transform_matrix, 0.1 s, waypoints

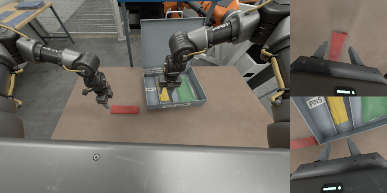R 461 -111 1005, 0 0 -100, 5 -100 0, 53. L 415 242 939, 0 0 -100, 100 0 0, 66. Base. Head 2 58. Camera 119 2 1493, 53 2 -85, 4 -100 0
right matrix: 0.999 0.046 0.002 0.461 0.046 -0.999 -0.002 -0.111 0.002 0.002 -1.000 1.005; gripper: 0.053
left matrix: -0.002 1.000 -0.004 0.415 1.000 0.002 0.001 0.242 0.001 -0.004 -1.000 0.939; gripper: 0.066
base: 0.000 0.000 0.000
head: 0.036 1.013

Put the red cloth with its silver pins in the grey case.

right matrix: 0.978 0.210 0.002 0.456 0.210 -0.978 -0.001 -0.090 0.001 0.002 -1.000 0.999; gripper: 0.059
left matrix: -0.007 1.000 0.004 0.416 1.000 0.007 0.002 0.244 0.002 0.004 -1.000 0.933; gripper: 0.070
head: 0.038 1.013
